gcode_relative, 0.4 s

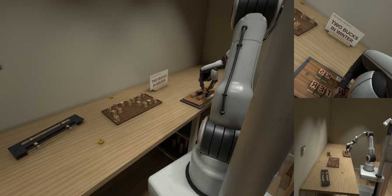R 432 -431 882, 2 1 -100, 99 12 2, 5, tips 22 46 176, 23 83 178, 10 63 90, -14 60 81, -31 59 73. Base. Camera -101 355 1264, 75 -48 -46, -54 -84 -2

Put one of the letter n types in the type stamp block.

G91 G1 X-1.4 Y-5.5 Z-1.3 A-0.2 B0.0 C0.5 S0.0
M100 (thumb) -0.5 4.3 -1.0
M100 (index) 0.3 -4.7 -1.1
M100 (middle) 0.1 1.0 -1.3
M100 (ring) 0.2 1.0 -0.8
M100 (little) -0.6 0.1 -1.1
